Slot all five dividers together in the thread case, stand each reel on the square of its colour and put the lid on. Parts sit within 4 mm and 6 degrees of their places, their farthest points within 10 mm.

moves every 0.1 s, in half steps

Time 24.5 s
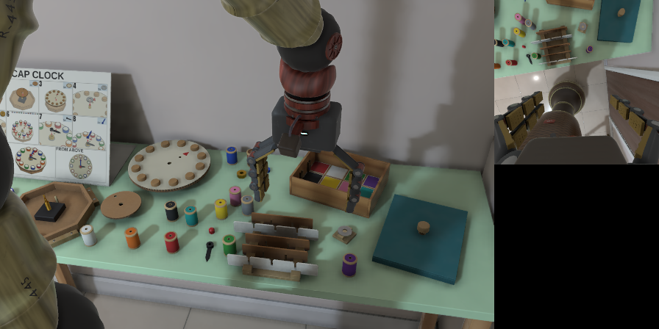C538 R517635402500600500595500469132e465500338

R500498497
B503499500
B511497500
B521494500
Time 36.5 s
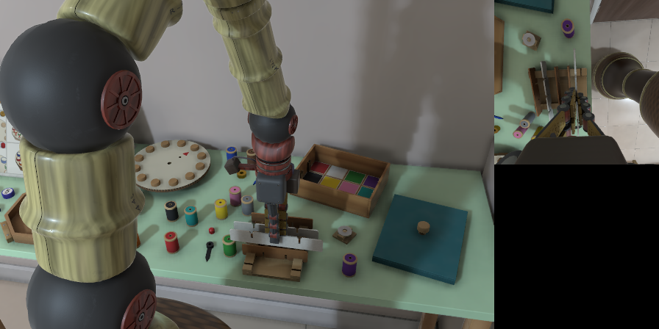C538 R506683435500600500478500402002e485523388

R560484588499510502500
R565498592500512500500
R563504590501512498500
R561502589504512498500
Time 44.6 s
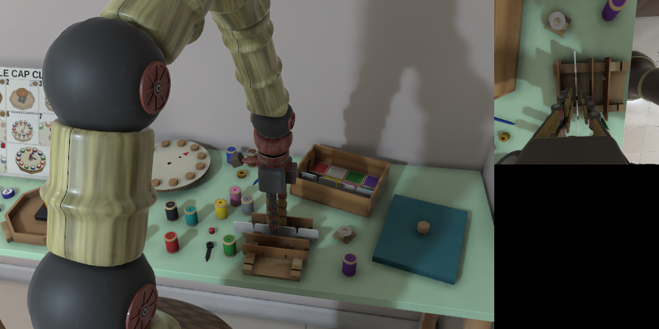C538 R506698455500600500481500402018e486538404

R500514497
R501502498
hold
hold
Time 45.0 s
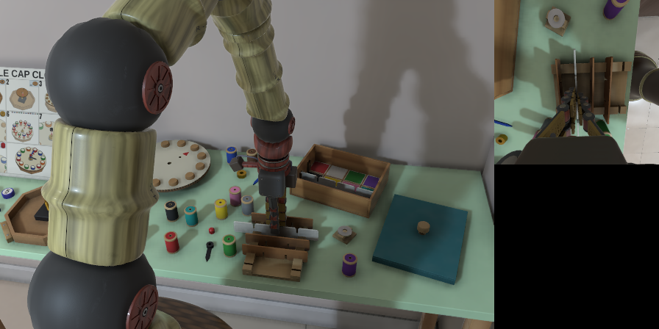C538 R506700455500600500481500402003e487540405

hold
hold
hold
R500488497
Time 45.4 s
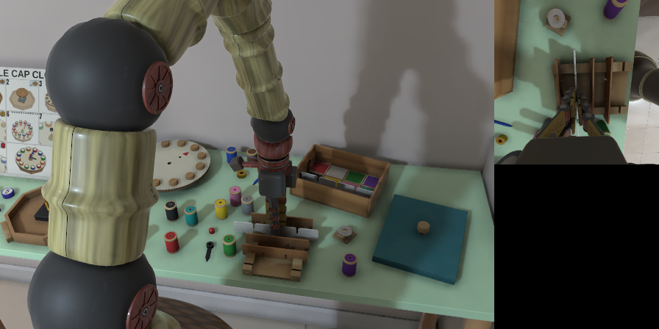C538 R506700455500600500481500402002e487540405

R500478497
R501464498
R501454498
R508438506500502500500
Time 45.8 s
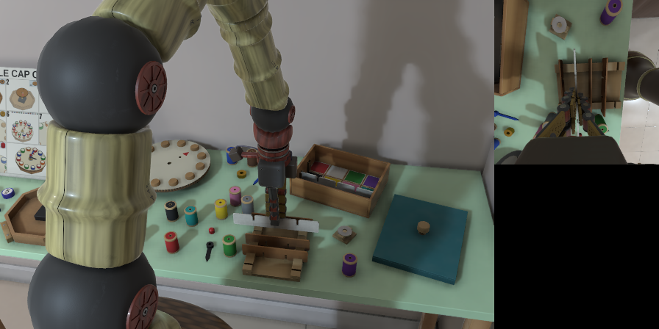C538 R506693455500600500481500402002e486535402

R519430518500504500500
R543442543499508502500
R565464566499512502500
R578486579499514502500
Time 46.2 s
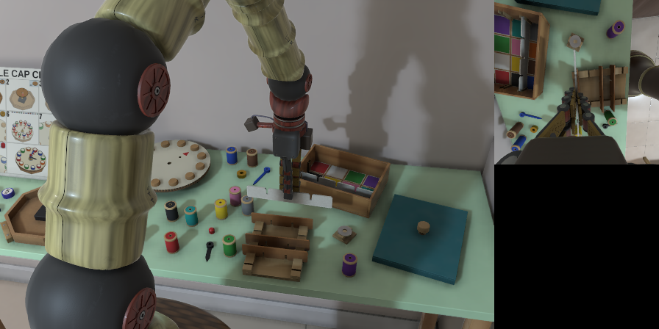C538 R516681466499600500475499403002e488533401

R579498583500514500500
R579502580501514498500
R578502579503514497500
R576502581503514497500
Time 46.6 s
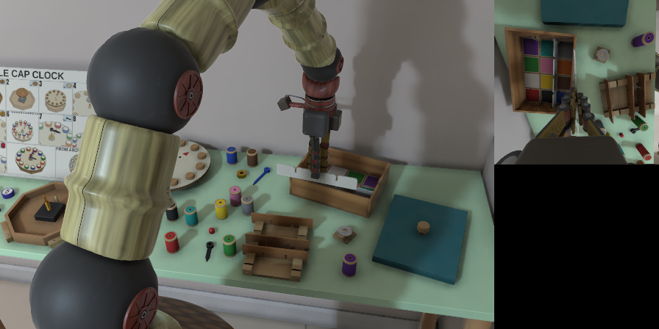C538 R533683484499600499464499407002e497544410

R576502581503514497500
R574502576503514500500
R565502569503512500500
R551502552503508497500
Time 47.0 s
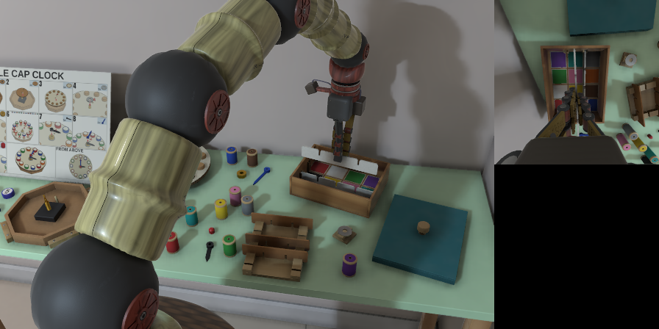C538 R548684501499600499456499410002e505561418

R533500535503506497500
R516496515
hold
hold
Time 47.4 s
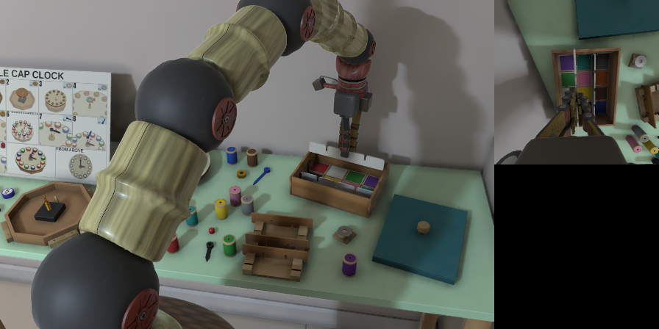C538 R551684504500600500454500411002e507566420

hold
hold
hold
R496498499
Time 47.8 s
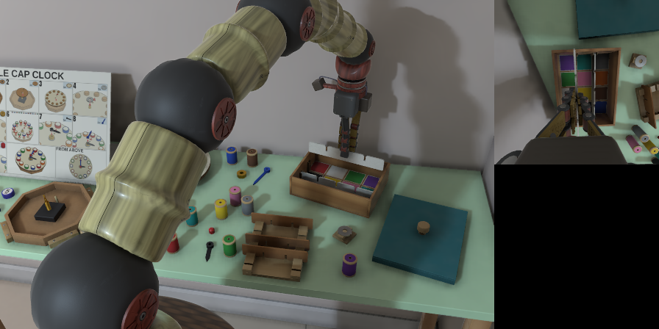C538 R551684504500600500454500411002e507566421

hold
hold
R498496499
hold
hold
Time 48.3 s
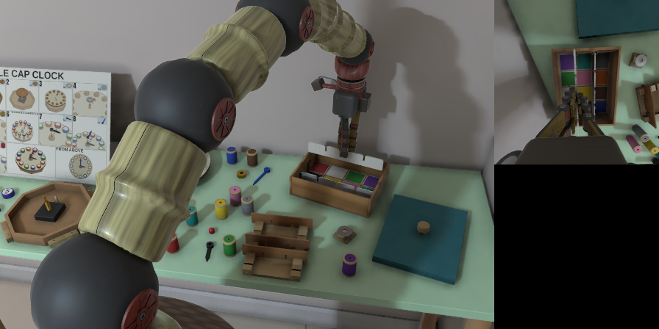C538 R551684504500600500454500411002e507566421

R500506497
R500516497500502500500
R498524496
R498528499
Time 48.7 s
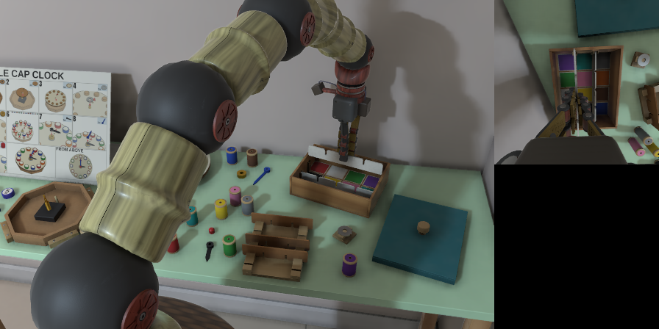C538 R551688504500600500453500412002e507569421

R498532499
R497536497
R497534497
R500532497
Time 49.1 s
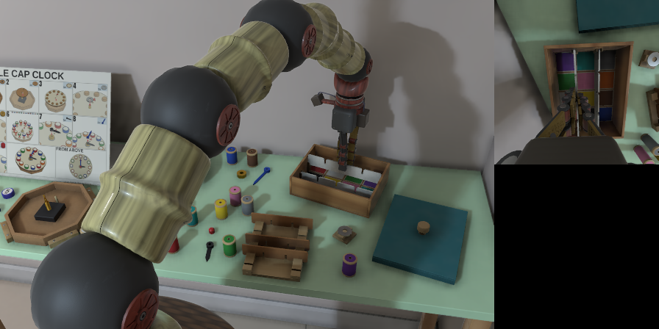C538 R551696504500600500453500412002e508574423

R500524497
R500516497
hold
hold
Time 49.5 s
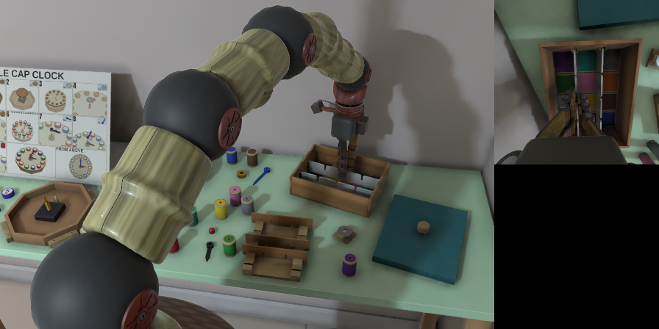C538 R551700504500600500453500412002e508577423

R497498497500500500512
hold
hold
hold
hold
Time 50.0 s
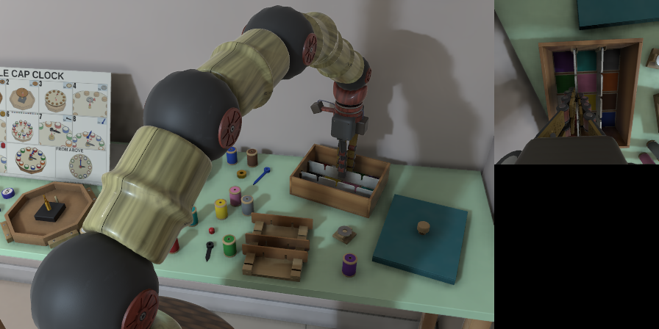C538 R551700504500600500453500412008e508577424

hold
R500494497
hold
hold
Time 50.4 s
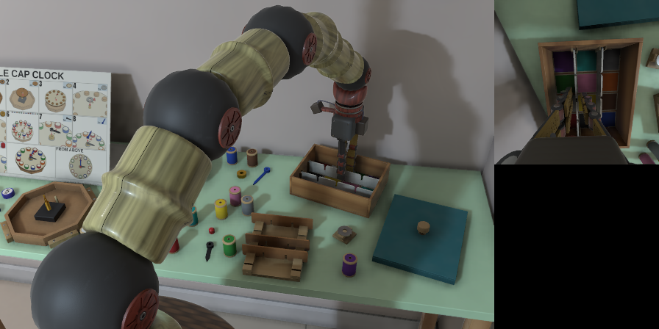C538 R551700504500600500453500412018e508577423

hold
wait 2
R498494496
hold
hold
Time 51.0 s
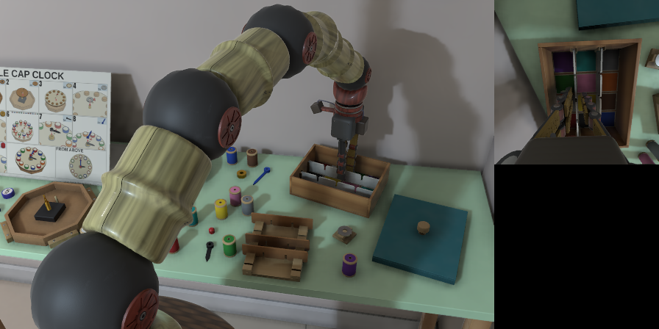C538 R551700504500600500453500412018e508576423

hold
R498480499
R498460499
R498444499
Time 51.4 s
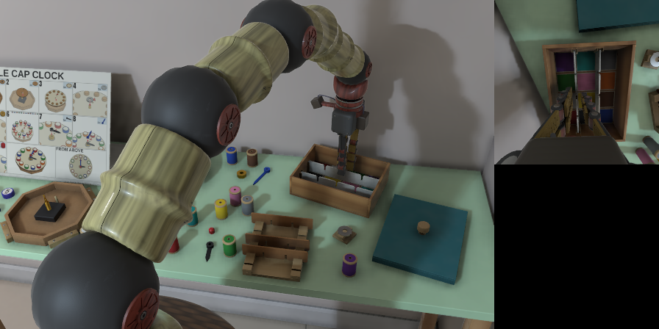C538 R551695504500600500453500412018e508574423

R495440493
R478442477500496500500
R459450459500492500500
R438472437500488500500
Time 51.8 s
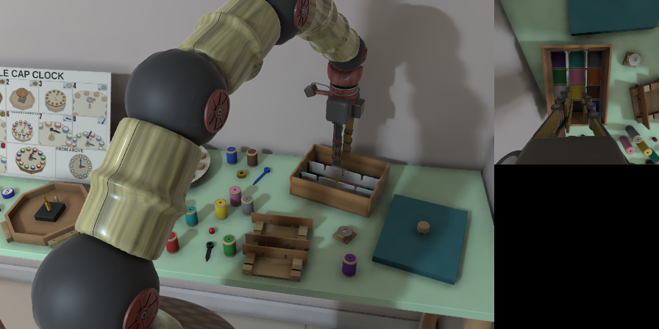C538 R545685498500600501457501410018e504561419

R426492424500484500500
R418506420499484502500
R420508421499484502500
R421510420499484502500
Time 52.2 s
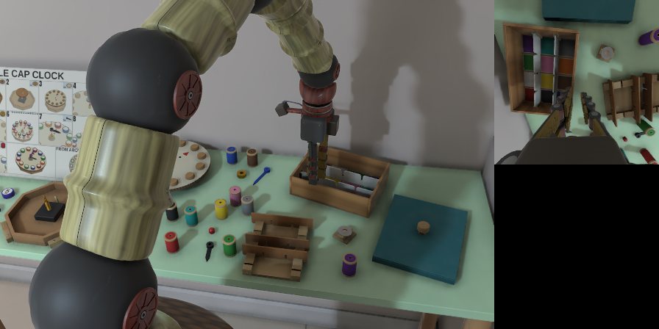C538 R528686481500600501468501405018e496546411

R421508420499484502500
R424506425499484502500
R434506433499486502500
R449504448497490500500
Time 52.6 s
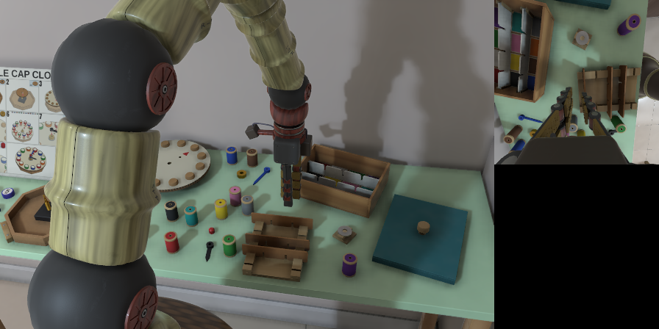C538 R513688466500600501479501402018e489537405

R465502464497494500500
R484500482499496502500
hold
hold
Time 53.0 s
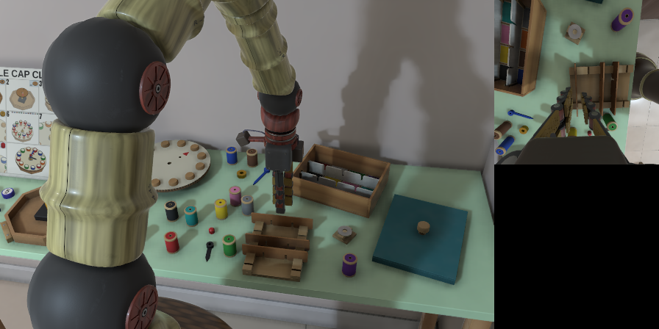C538 R510689463500600500481500402018e486536403

hold
R500496497
R500504497
R498520499
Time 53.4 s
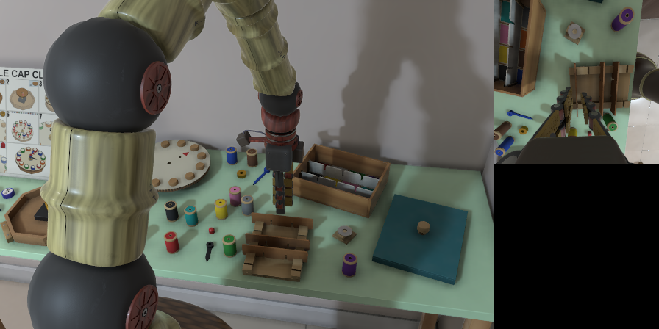C538 R509690463500600500481500402018e487536403

R498536499
R500542500
R501536498500500500482
R500520497
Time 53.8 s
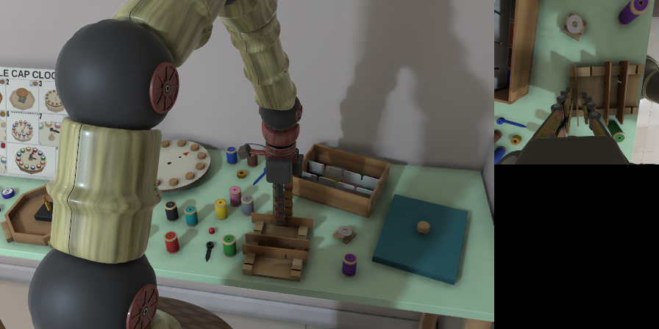C538 R509699463500600499481499402018e488542407

R500506497
R500500497
hold
hold
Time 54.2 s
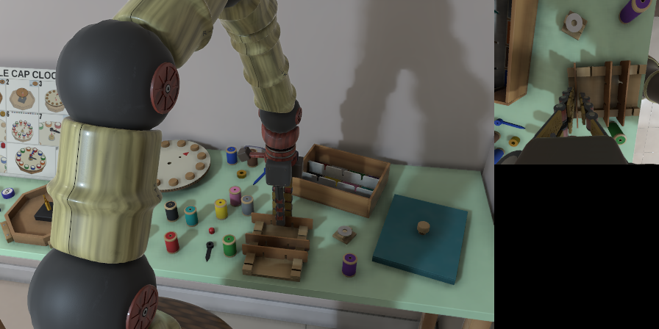C538 R509699463500600500481500402011e488543408

hold
hold
hold
hold
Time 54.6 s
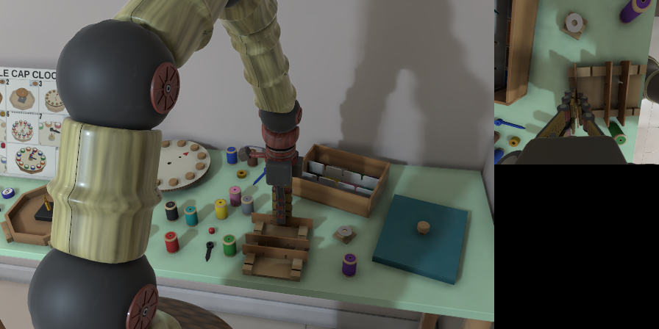C538 R509699463500600500481500402002e488543408

hold
hold
R503496497
hold
hold
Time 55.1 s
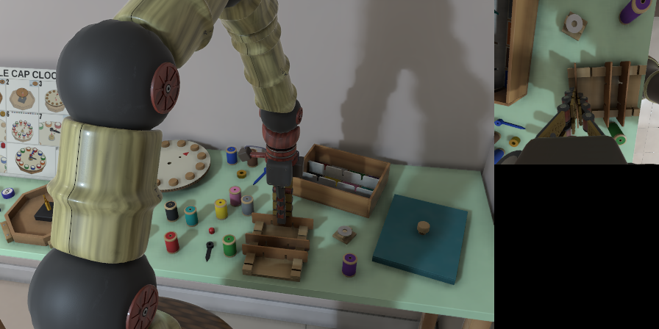C538 R510699463500600500481500402002e488543408

hold
R498488499
R498478499
R501464498
R503454497
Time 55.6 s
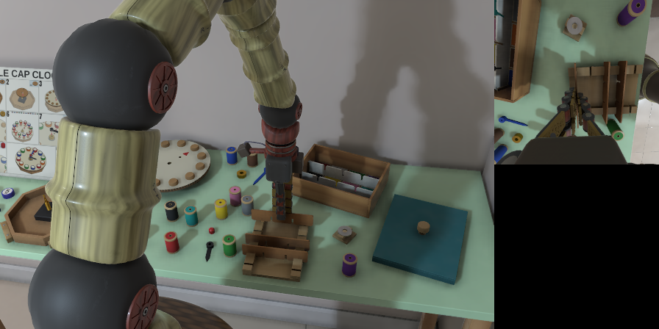C538 R509697463500600500481500402002e488540406

R506440499500498500500
R512432505500492500500
R529440516500480500500
R542460524500470500500
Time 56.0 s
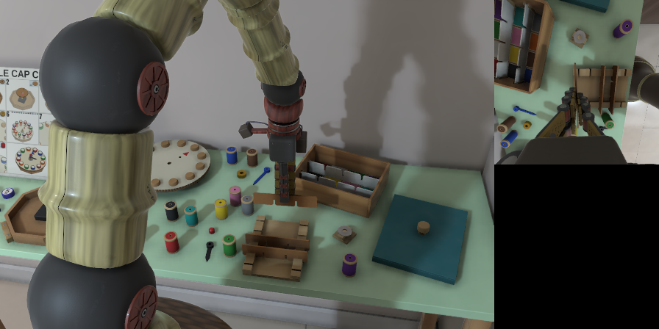C538 R512683464500600500488500401002e487533401

R550482528500464500500
R550494528500464500500
R549500525500464500500
R549500525500464500500
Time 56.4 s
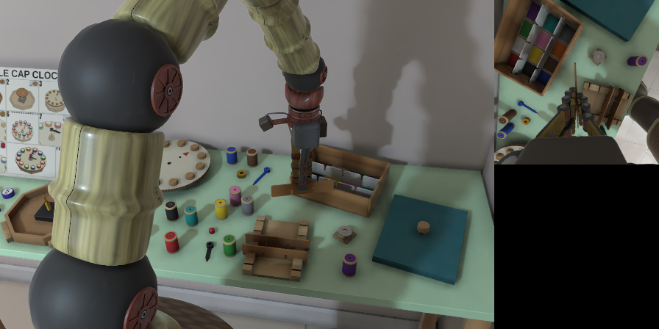C538 R523681471500600500515500401002e492537404

R547500525501464498500
R548500526501464498500
R548500526501464498500
R548502526500464500500
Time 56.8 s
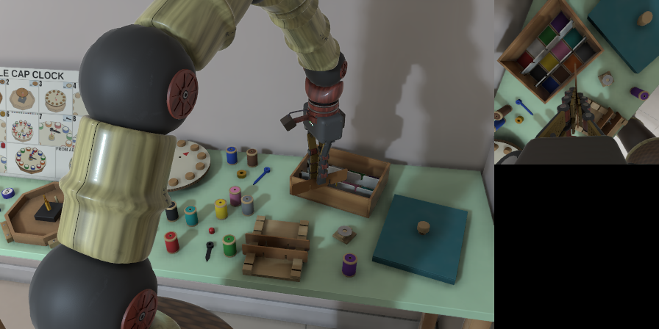C538 R533682477500600499541500409002e498542407

R548500529503464500500
R548500526503464500500
R548498526501464498500
R547498525500464500500
